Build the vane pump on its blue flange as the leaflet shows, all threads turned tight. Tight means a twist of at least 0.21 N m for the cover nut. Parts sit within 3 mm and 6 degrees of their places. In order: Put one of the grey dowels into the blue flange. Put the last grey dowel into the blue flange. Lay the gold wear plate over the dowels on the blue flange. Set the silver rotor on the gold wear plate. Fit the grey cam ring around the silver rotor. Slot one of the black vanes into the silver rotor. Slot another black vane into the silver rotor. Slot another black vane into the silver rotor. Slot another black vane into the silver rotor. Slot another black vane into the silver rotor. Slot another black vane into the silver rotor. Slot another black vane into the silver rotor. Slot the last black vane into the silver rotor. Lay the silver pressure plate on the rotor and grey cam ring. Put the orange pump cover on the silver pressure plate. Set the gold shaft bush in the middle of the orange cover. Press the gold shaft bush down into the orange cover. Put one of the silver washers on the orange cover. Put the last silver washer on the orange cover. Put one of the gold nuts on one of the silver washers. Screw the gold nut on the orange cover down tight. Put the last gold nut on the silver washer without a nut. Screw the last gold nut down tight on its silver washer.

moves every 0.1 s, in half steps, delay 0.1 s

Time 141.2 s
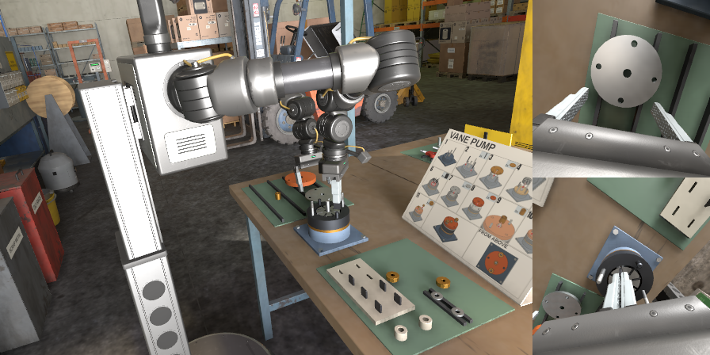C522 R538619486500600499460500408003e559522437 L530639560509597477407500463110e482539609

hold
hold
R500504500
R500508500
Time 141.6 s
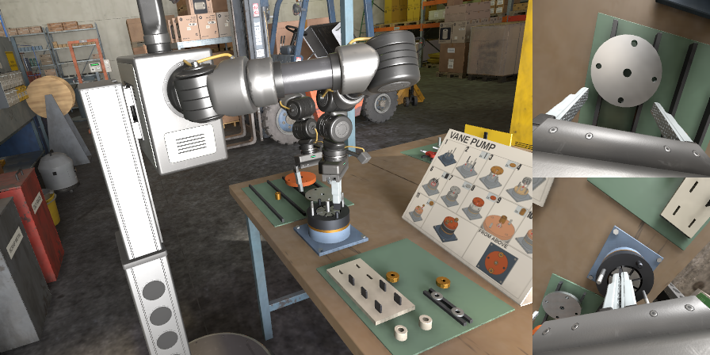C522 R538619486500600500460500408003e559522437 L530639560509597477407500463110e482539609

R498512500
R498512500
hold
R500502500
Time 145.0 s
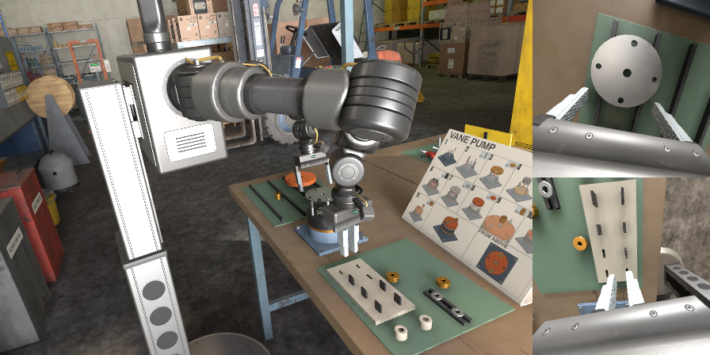C522 R536629433500600500412500452018e537530379 L530639560509597477407500463110e482539608

R501536482500514500500
R500518498
hold
hold
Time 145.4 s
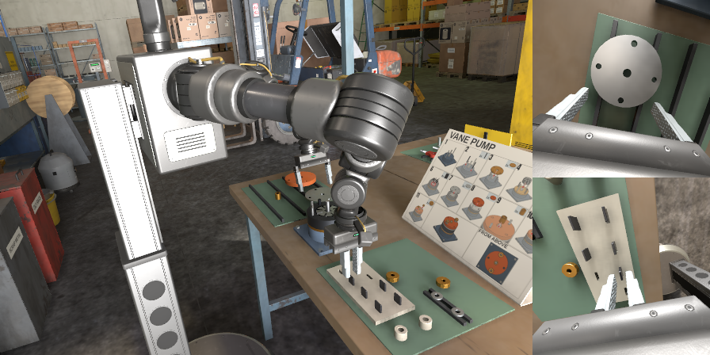C522 R536637427500600500407500463018e533533376 L530639560509597477407500463110e482539608

hold
R500500500
R500504500
R500508502
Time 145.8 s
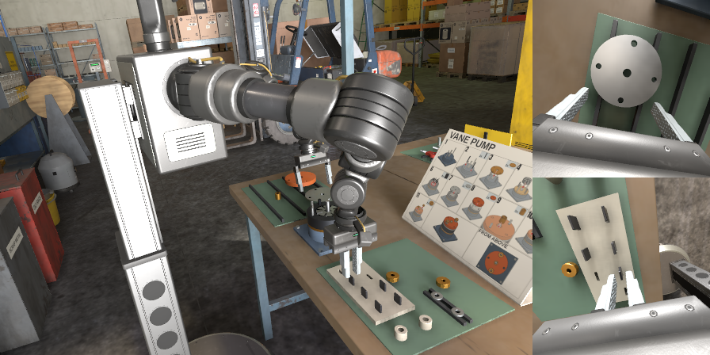C522 R536637427500600500407500463018e533533376 L530639560509597477407500463110e482539608

R500512502
R500514500
R500512500
R500506500
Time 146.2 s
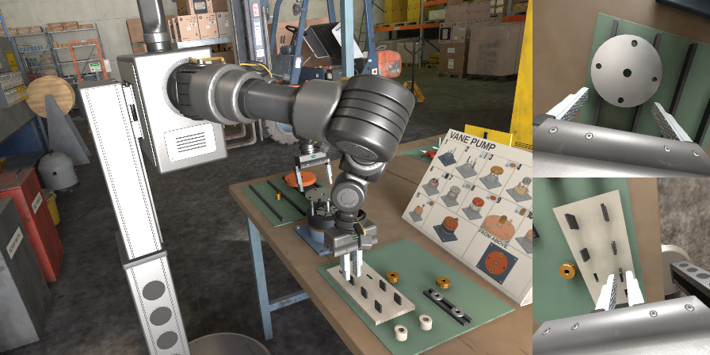C522 R536639427500600500407500463018e534534376 L530639560509597477407500463110e482539608

hold
hold
R498500500500500500482
hold
R500500500
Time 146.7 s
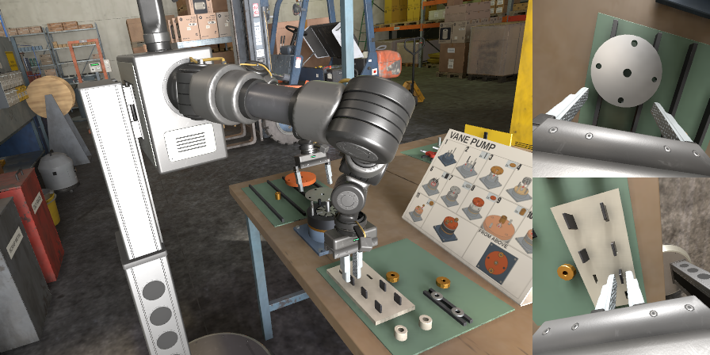C522 R536640427500600500407500463018e534534377 L530639560509597477407500463110e482539608

hold
hold
hold
hold
hold
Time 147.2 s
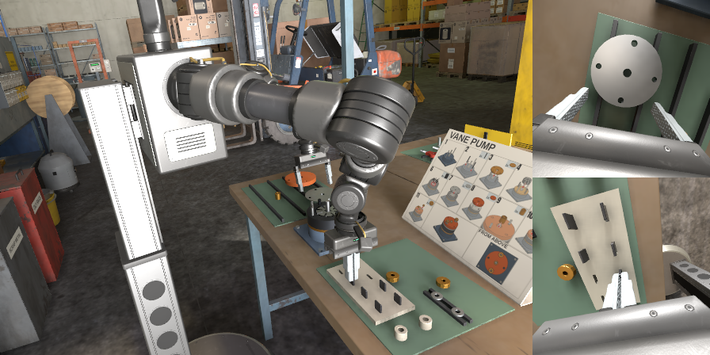C522 R536640427500600500407500463003e534534377 L530639560509597477407500463110e482539608

R500484500
R498470502500496500500
R498462510500482500500
R495464524500464500500
R492456550500448500500
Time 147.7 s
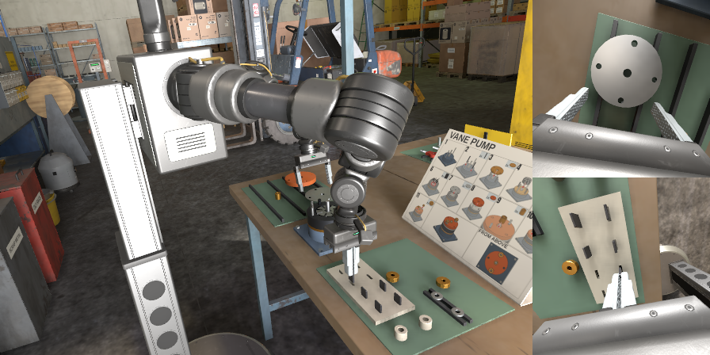C522 R536635427500600500409500458003e533533376 L530639560509597477407500463110e482539608

R487446576498438500500
R484440593498434500500
R482438601500434500500
R480442603500438500500e565464621
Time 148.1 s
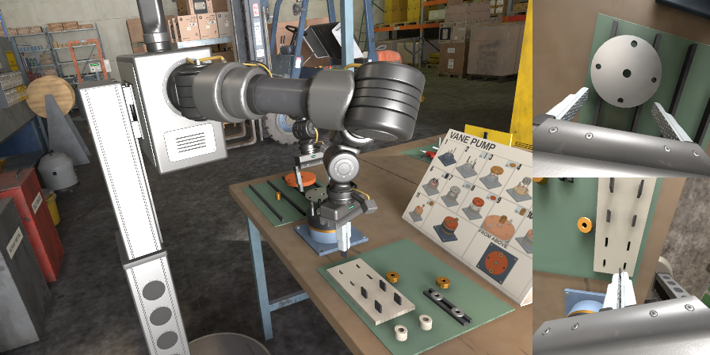C522 R534625441500600500433500426003e543530387 L530639560509597477407500463110e482539608

R480444603500438500500e559456632
R480446605500438500500e548436646
R480448609500436502500e534434643
R480456607500434502500e521446635
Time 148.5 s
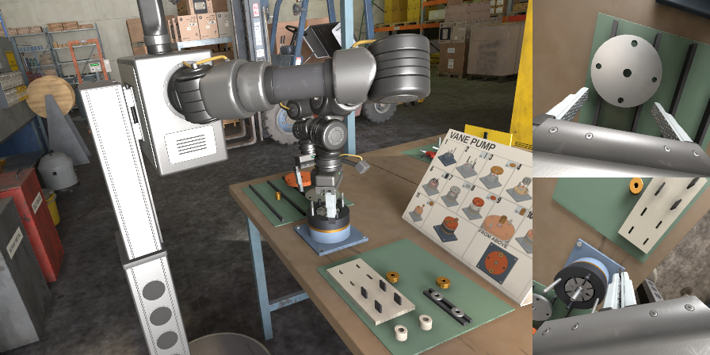C522 R530614462501600500471500404003e555520413 L530639560509597477407500463110e482539609

R480464599500434500500
R485478581502436500500
R488498560502442500500
R495524532500458500500
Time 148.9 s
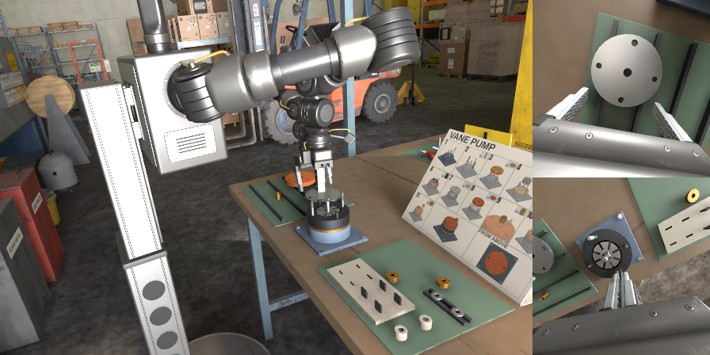C522 R526606482501600500518499402003e558512438 L530639560509597477407500463110e482539608

R498546512500478500500
R500552502500492500500
R500544500
R500526500
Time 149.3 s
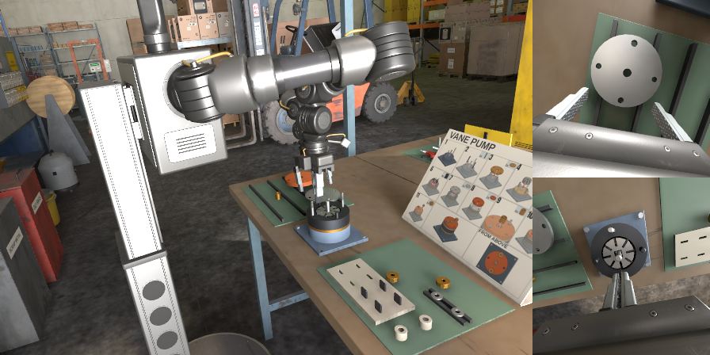C522 R525615486500600499537499407003e559521444 L530639560509597477407500463110e482539608

hold
hold
hold
R500506498
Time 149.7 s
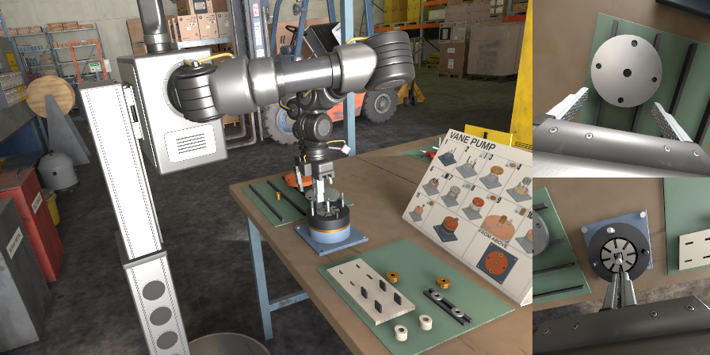C522 R525617486500600500537500407003e559522444 L530639560509597477407500463110e482539608

R500514498
R500518498
R500514498
R498512500
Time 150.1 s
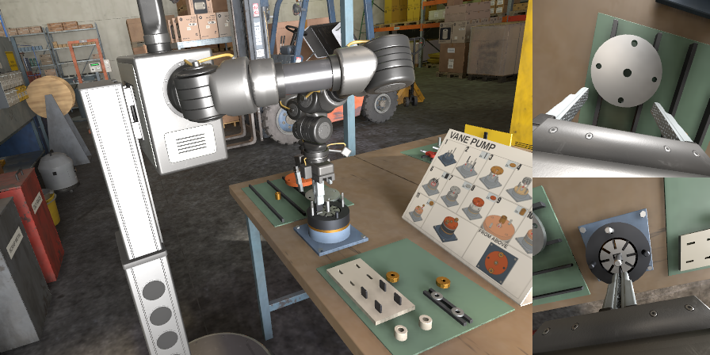C522 R525619486500600500537500407003e559524444 L530639560509597477407500463110e482539609

R498512500
hold
hold
hold
